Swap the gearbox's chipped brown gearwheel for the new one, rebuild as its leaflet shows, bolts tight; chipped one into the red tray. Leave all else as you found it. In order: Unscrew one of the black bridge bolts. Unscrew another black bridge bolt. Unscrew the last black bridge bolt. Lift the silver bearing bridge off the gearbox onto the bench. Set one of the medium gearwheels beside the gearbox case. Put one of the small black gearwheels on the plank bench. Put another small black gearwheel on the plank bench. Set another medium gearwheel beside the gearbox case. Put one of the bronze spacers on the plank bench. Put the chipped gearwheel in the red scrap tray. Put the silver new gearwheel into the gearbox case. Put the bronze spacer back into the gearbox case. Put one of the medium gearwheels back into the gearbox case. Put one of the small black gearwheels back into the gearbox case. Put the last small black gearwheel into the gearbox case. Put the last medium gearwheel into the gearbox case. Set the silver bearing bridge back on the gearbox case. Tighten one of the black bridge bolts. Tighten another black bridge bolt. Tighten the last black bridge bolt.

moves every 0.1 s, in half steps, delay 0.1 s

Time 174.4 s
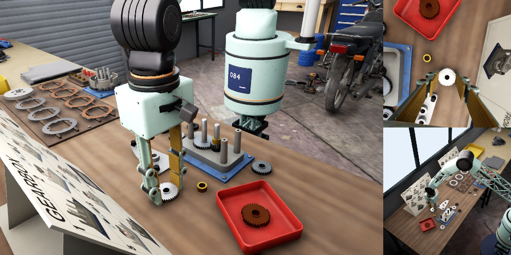C530 R484599354500600500431500428051e515423422

hold
hold
hold
hold
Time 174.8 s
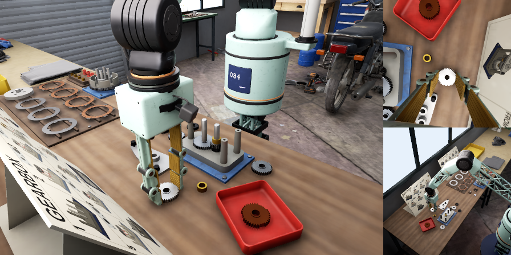C530 R484599354500600500431500428050e515423422

R500486500
R500466500
R503432508
R509408517
R520398533
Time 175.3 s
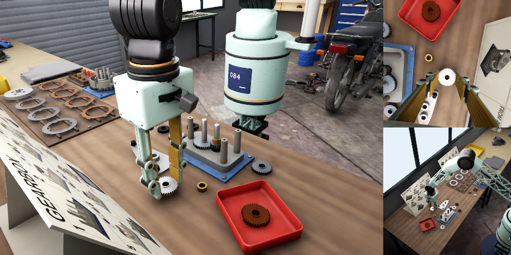C530 R484592354500600499431499428050e516418425

R530404550
R539422567
R547434579
R553454591
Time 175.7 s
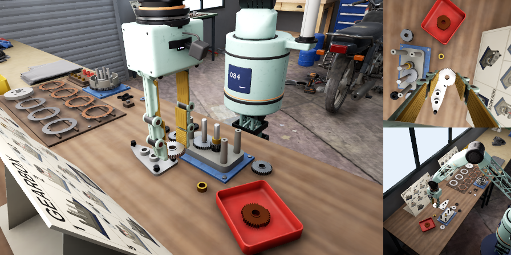C530 R490573364499600498431498428050e523401438

R556470596506500497500
R556490596
R553504591
R542520570
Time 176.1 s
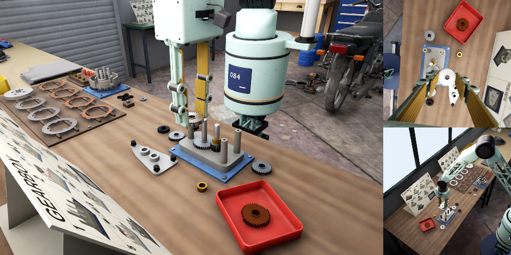C530 R501566383499600498431498428050e530388450

R526528546
R511522520
R503508508
hold
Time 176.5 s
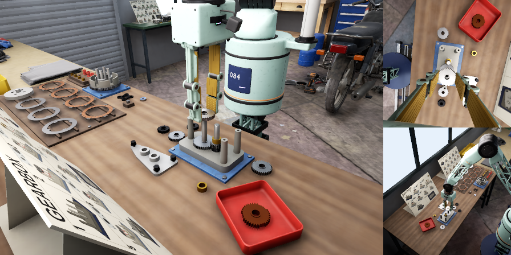C530 R507571393500600499431499428050e532386452

R500500500
hold
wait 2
R500500498
hold
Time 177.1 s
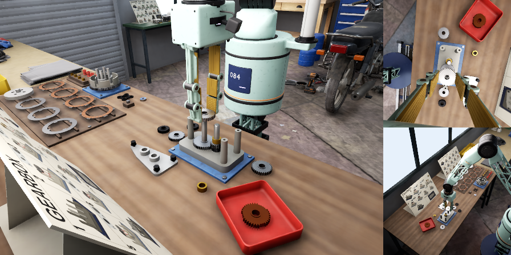C530 R508571393500600500431500428050e532387452

hold
hold
R500504500
R500508500
R500510500
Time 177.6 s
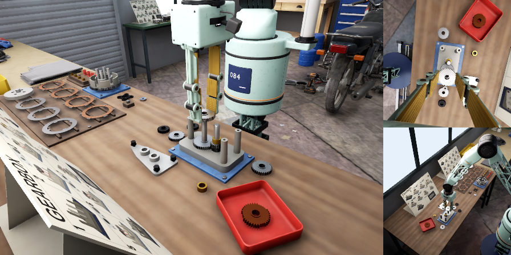C530 R508571393500600500431500428050e532387451

R500508502
R500510502
R500514500
R500526500
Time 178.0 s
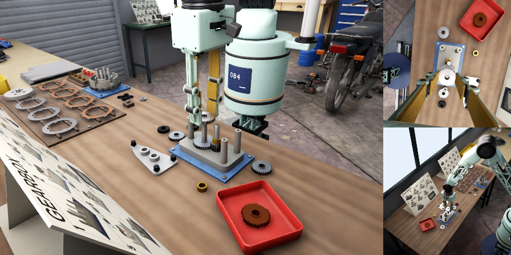C530 R508573393500600500431500428050e531388450

R500538500
R500550500
R500556500
R500548500
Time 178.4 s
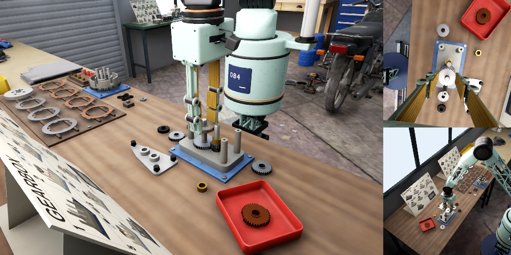C530 R507581393500600500431501428050e529393445

R500536502
R500516502
R500506500
hold
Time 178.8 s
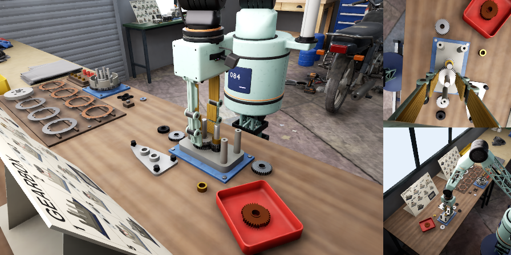C530 R507589393500600500431500428051e527398440

hold
R500502500500500500512
hold
hold
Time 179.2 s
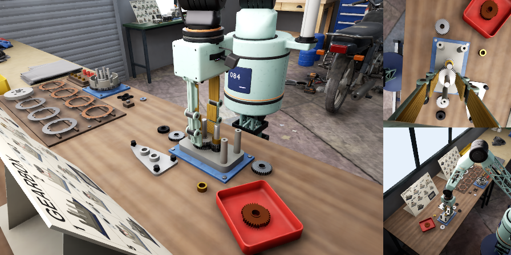C530 R507589393500600500431500428051e527398440

hold
hold
hold
R500486500
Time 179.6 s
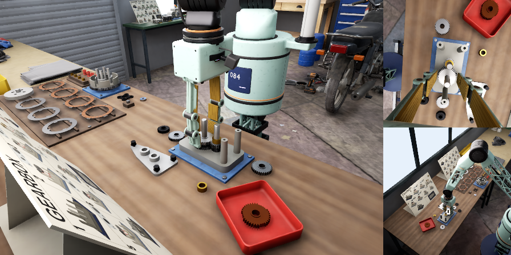C530 R507589393500600500431500428063e527398440

R500460500
R500432500500500500474
R500412500
R500416490
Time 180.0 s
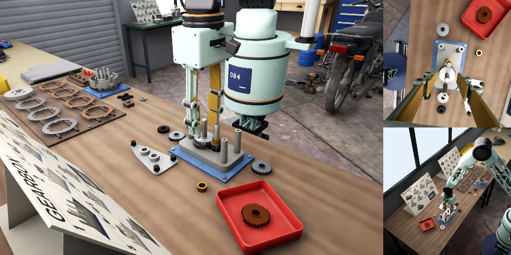C530 R507579393500600500431500428056e529393445

R498434476
R496464448
R493486422
R492504404
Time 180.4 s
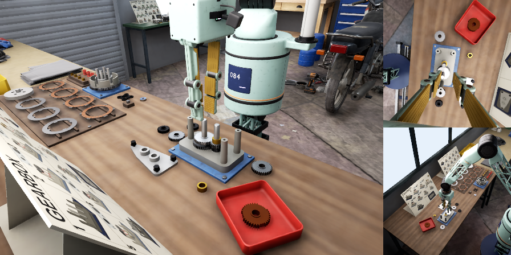C530 R507567386500600500431500428037e533387451

R492522402
R493540406
R494558416496500501500
R495574430
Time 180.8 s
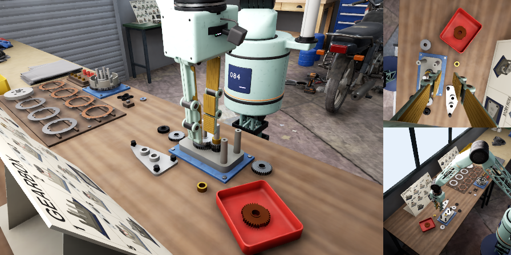C530 R505572367501600502431502428037e532397440

R496586448
R496584466
R499572482
R501548494
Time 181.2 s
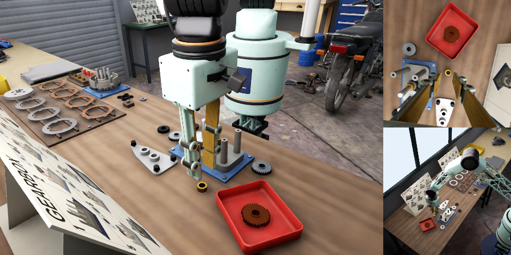C530 R504589357501600502431502428037e529411427

R500524500
hold
R500498500
hold
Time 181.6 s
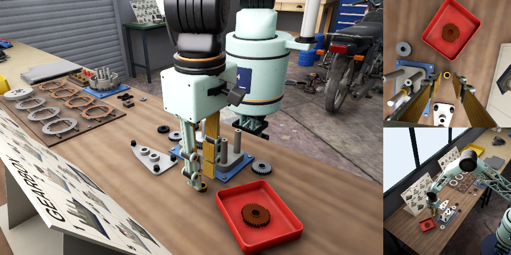C530 R504593357500600500431500428037e528415424

hold
R500510500
R500520500
R500530500
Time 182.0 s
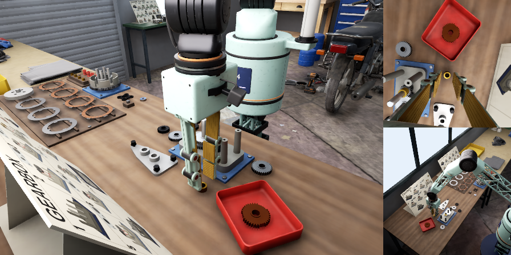C530 R505594357500600500431500428037e528415424

R500530500
R500522500
hold
hold
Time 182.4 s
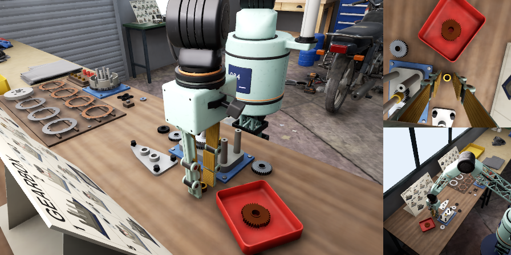C530 R505599357500600500431500428037e527418421

R500498500500500500463
hold
hold
hold
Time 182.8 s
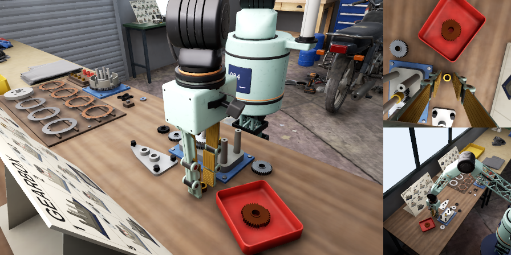C530 R505599357500600500431500428033e527418421

hold
hold
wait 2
R500484500
R500466500
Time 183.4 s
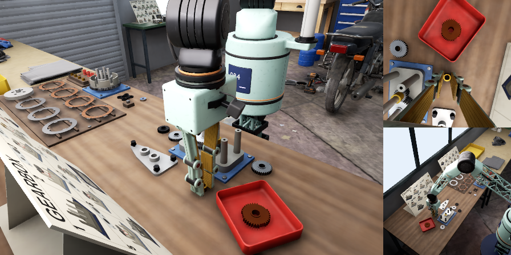C530 R505599357500600500431500428022e527418421

R499436506
R500420512
R502408526
R504410540
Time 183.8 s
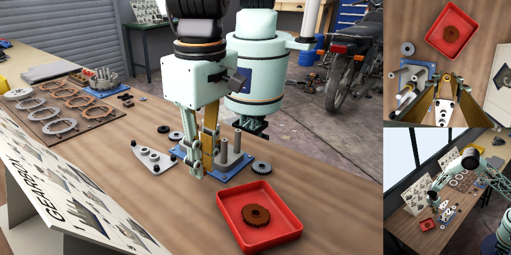C530 R505585359500600499431499428022e529410427

R503422558
R506432572
R506450586
R507466594
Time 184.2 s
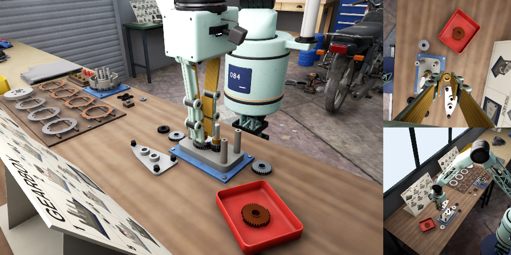C530 R506570371500600498431498428022e532396441

R508488596
R507506590
R505522568
R503528540
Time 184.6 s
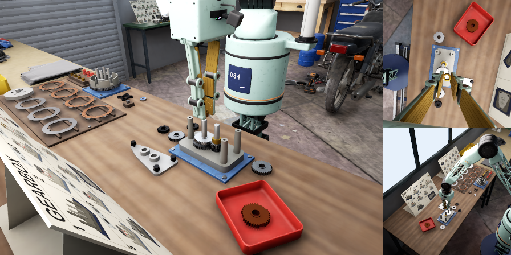C530 R507568390500600498431499428021e533386452

R501520516
hold
R500500502
hold
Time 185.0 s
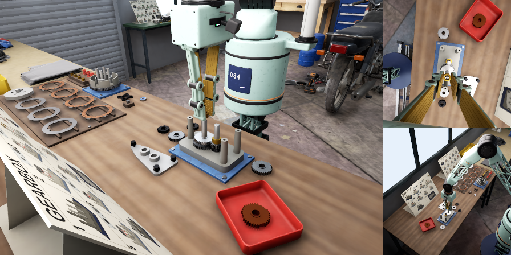C530 R508571393500600500431500428021e532387451

R500502500
R500504500
R500508500
R500512500
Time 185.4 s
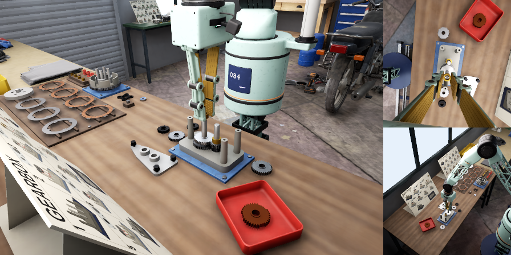C530 R508572393500600500431500428021e532387451

R500512500
R500512500
R500514500
R500530500
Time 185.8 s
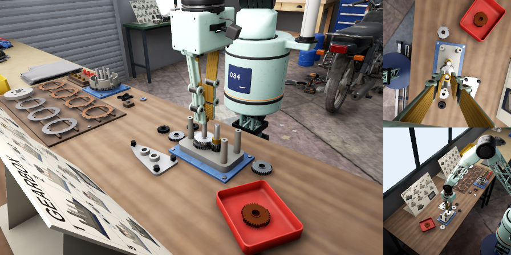C530 R508574393500600500431500428021e531389450

R500548500
R500556500
R500550500
R500528500
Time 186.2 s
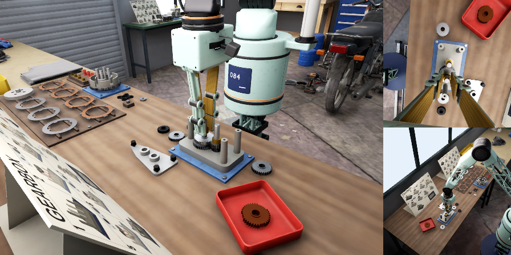C530 R508584393501600501431501428021e529394444

hold
hold
hold
R500500502500500500513
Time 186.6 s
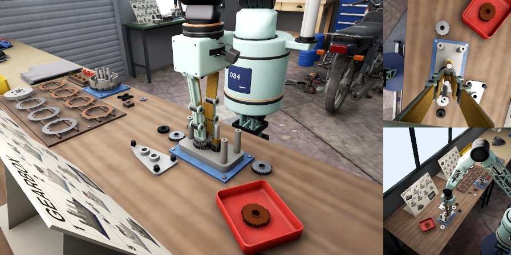C530 R508586393500600500431500428021e528396442

hold
hold
R500500500
hold
hold
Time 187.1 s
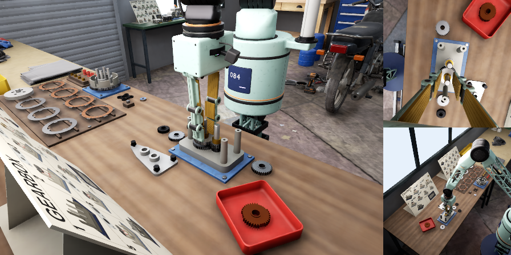C530 R508586393500600500431500428035e528396442

R500496500
R500478500
R500456500500500500526
R500434500
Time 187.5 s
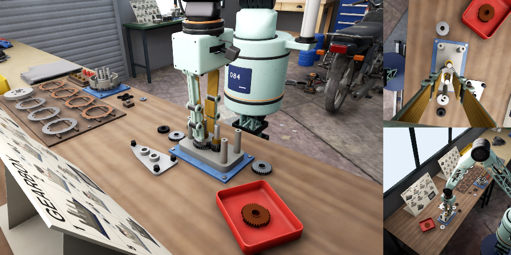C530 R508583393500600500431500428035e528395443

R498426502
R486434514
R470456529
R447488547
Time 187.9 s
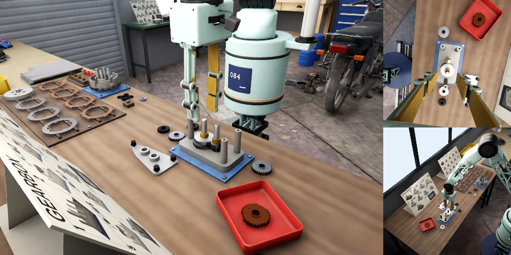C530 R506569395500600499431499428061e531386452

R433510564
R432538566
R439560559
R455582544
